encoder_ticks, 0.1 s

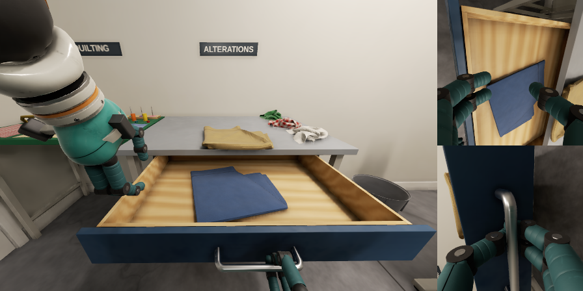R joints 52 36 -103 112 -42 -101 -66, 370 -113 678, 94 -1 -35, -35 0 -94, 0, tips 0 -3 143, 12 1 144, -12 1 144. L joints 105 65 -100 139 -136 76 109, 435 154 850, 52 0 -85, 85 0 52, 45, tips 0 32 146, 12 -31 146, -12 -30 147. Torso joints 430. Base. Head 0 23. Camera 196 0 1001, 92 0 -39, 0 -100 0
2634,2459,877,3326,1573,904,1301,0,0,-3,143,12,1,144,-12,1,144,3239,2787,916,3635,498,2913,3292,45,0,32,146,12,-31,146,-12,-30,147,430,0,0,2048,2046,2309

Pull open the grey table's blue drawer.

2595,2456,884,3339,1536,896,1278,0,0,18,130,12,-13,136,-12,-14,136,3240,2788,916,3638,498,2915,3294,45,0,32,146,12,-31,146,-12,-31,147,430,0,0,2048,2046,2309
